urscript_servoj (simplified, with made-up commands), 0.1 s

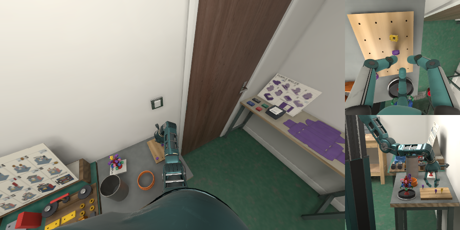R joints -24 28 66 33 -83 96, 512 239 86, 14 -6 -99, 25 -96 10, 27, tips 0 -22 153, 19 11 152, -19 11 152. Torso joints 835. Base. Head 20 47. Camera 105 27 880, 64 23 -73, 34 -94 0
servoj([-0.4197, 0.4943, 1.1525, 0.5770, -1.4453, 1.6756])
rq_move(208)
set_thumb([0.000, -0.022, 0.153])
set_index([0.019, 0.011, 0.152])
set_middle([-0.019, 0.011, 0.152])
set_torso([0.835])
set_base([0.000, 0.000, 0.0000])
set_head([0.3477, 0.8187])

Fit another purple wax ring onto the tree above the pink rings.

servoj([-0.3771, 0.5491, 1.0332, 0.6628, -1.3520, 1.8449])
set_index([0.019, 0.010, 0.152])
set_base([0.000, 0.000, 0.0003])
set_head([0.3502, 0.8204])
